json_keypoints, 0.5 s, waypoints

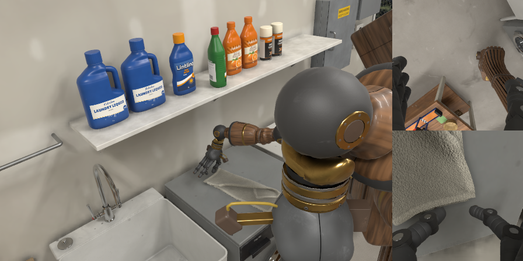R 663 -558 57, 28 13 -95, 64 71 29, 31, tips 0 -25 145, 23 101 130, 0 23 146, -23 93 137. L 425 601 761, 0 0 -100, 0 -100 0, 126, tips 0 76 145, 23 -74 147, 0 -74 147, -23 -74 147. Camera 492 857 1129, 14 -86 -50, -99 -10 -10
{"right": {"points": [629.1, -573.3, 171.5, 646.9, -575.7, 50.1, 679.5, -539.4, 64.9], "thumb": [0.0, -25.2, 144.9], "index": [23.0, 101.2, 130.3], "middle": [0.0, 23.5, 146.4], "ring": [-23.0, 93.3, 137.0]}, "left": {"points": [425.3, 601.2, 881.3, 425.2, 528.1, 761.3, 425.2, 674.2, 761.3], "thumb": [0.0, 75.7, 144.9], "index": [23.0, -74.1, 146.5], "middle": [0.0, -74.1, 146.5], "ring": [-23.0, -74.1, 146.5]}}

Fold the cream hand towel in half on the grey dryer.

{"right": {"points": [497.9, -474.1, 204.6, 490.2, -480.5, 82.3, 536.4, -461.2, 88.9], "thumb": [0.0, -25.8, 145.1], "index": [23.0, 102.7, 128.8], "middle": [0.0, 22.5, 146.4], "ring": [-23.0, 103.0, 129.0]}, "left": {"points": [424.9, 601.3, 881.4, 424.9, 528.3, 761.4, 424.9, 674.4, 761.4]}}
